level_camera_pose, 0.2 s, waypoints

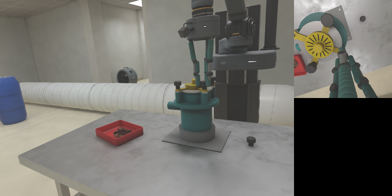R 181 115 639, 0 100 0, 98 -1 -17, 25. Camera 1104, -2 23 97, 100 9 0
R545529410500600500598499483025

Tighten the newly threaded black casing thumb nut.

R545529410500600500599500483016
